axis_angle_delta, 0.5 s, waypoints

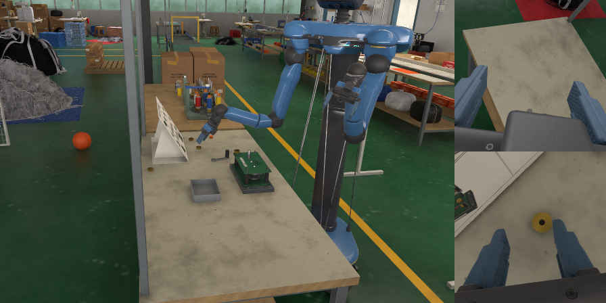R 379 -614 868, 10 -53 -84, -98 -19 0, 50. L 601 214 1239, 84 0 -54, 16 -95 25, 94. Base. Camera 2014 640 1621, -78 -51 -37, -56 83 3

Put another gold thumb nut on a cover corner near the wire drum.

right position: -1.0 -2.8 -0.6; rotation: -0.28 -0.01 -0.96 2.9
left position: 0.0 0.1 0.0
base: 0.0 0.0 0.0
